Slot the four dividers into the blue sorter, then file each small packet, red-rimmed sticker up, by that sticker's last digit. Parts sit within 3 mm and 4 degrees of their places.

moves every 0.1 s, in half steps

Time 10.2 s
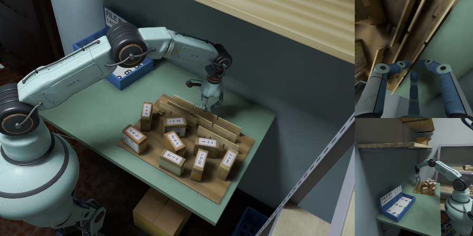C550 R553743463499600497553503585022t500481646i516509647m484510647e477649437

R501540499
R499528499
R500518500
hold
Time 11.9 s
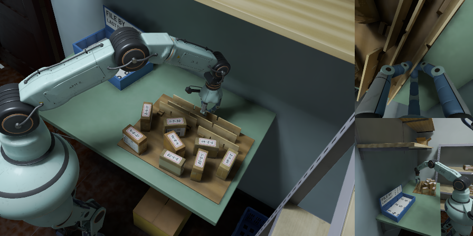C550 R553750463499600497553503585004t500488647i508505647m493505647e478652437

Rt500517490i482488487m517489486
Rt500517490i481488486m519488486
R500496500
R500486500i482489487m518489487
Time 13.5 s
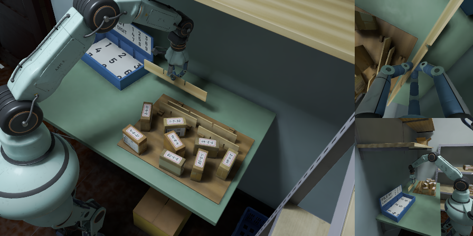C550 R518731493499600496559503581000t500490646i506504645m495504646e455629449

R420494569501504501500
R423496569501504501500
R418496571500504503500
R418494571499504501500
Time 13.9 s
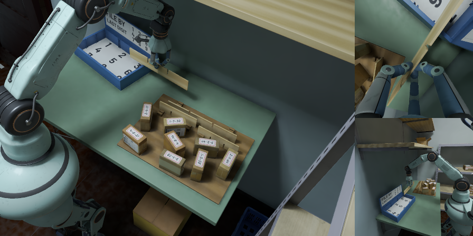C550 R499730511499600496562504579000t500490646i506504645m495504646e447626456

R421494571500504500500
R420494572501506501500
R418494571501506501500
R418496571501504501500
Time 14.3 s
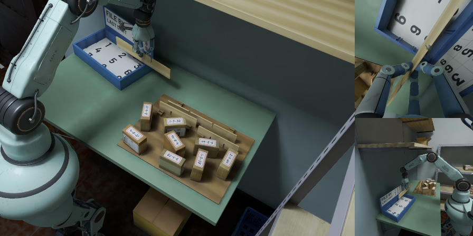C550 R481728526499600497565503576000t500490646i506504645m495504646e439627463

R420496569501504501500
R420496572501504501500
R421498571500504500500
R421500568500504500500
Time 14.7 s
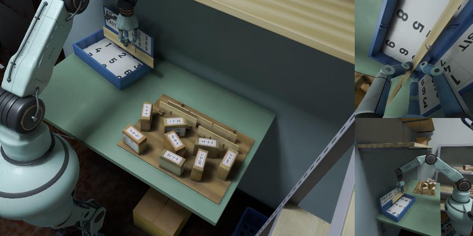C550 R463728542499600497567503574000t500490646i506504645m495504646e431630470

R431502561501504501500
R441504551
R458506538
R474508522
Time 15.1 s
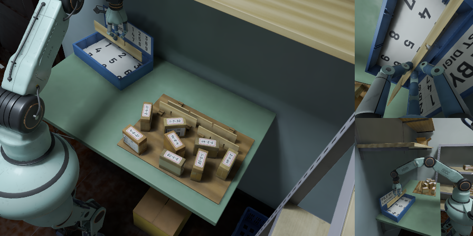C550 R452729552498600497568504573000t500490646i506504645m495504646e425635476

R489508511
R496504504
hold
hold
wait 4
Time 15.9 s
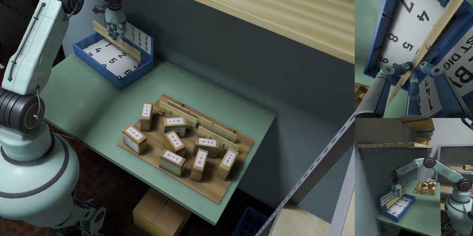C550 R451730553498600497568503573000t500490646i506504645m495504646e425636477

R501510501499502501500
R501520501497502503500
R501524501500502503500
R500522503501500501500
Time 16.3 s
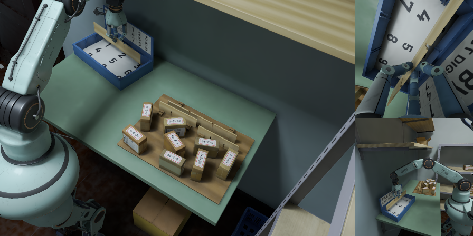C550 R451733553496600496569505572000t500490646i506504645m495504646e426638478

R500520500
R500518500
R501514499
R503510497
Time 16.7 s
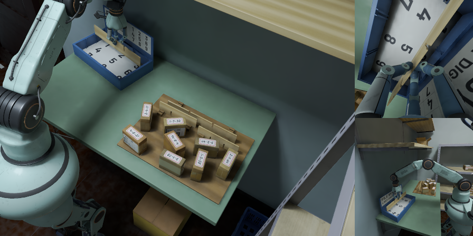C550 R451737553496600497569505573000t500490646i506504645m495504646e426640479

R503508497
R500510500
R500516500499500499500
R500522500
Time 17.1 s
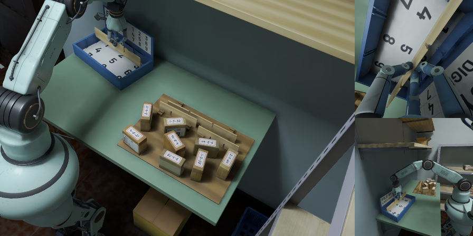C550 R451739553497600496569505573000t500490646i506504645m495504645e426641480

R500530500499500499500
R501536499
R503538497
R503532500
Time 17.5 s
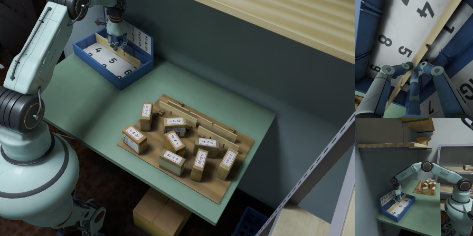C550 R451746553497600496569505573000t500490646i506504645m495504645e427645482

R501524499
R501518499
hold
hold
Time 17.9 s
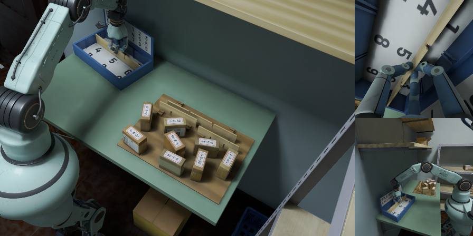C550 R451750553497600496569505573001t500489646i506504645m495504646e427646483

hold
Rt500508496i491494494m509494494
Rt500501500i499500500m501500500
Rt500498500i502501500m498501500
Rt500496500i504502500m497502500
Rt500493500i506503500m493503500
Rt500493499i506503500m493503500
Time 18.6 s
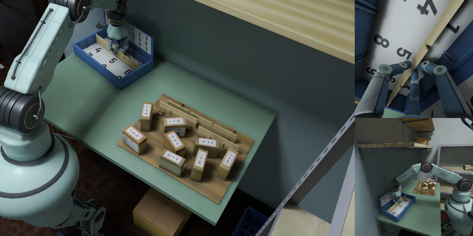C550 R451750553497600496569505573011t500484647i510507646m490507646e427646483

Rt500497500i505502501
Ri504501501m496501501
R500492500
R500480500t500501500
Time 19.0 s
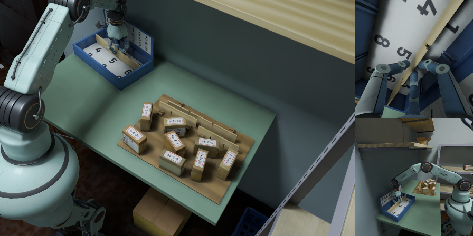C550 R451749553497600496569505573019t500482647i515508646m485509647e427646482

R506464492
R515450478
R532450455500498500500
R549466433500496500500
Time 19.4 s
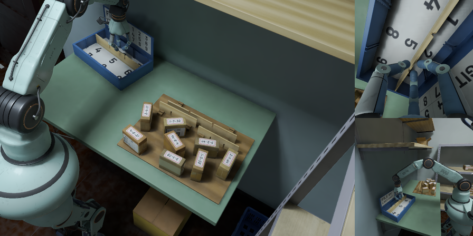C550 R456739546497600496568504573019t500482646i515509647m485508647e428638478

R561484419500496500500
R564492413500496500500
R564496413499496499500
R565496415499496499500
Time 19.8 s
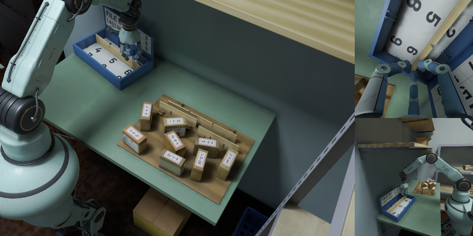C550 R470738528498600497565504576019t500483646i515509647m485508647e434628467

R565496418500496500500
R566496419500494500500
R569498419
R571498421499496499500
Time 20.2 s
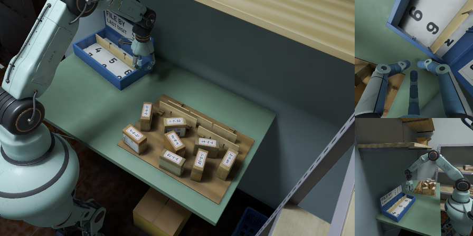C550 R485737510498600497563504578019t500483646i515509647m485508647e440623458

R571498423499496499500
R573496423499494499500
R575496425
R575496425500496500500
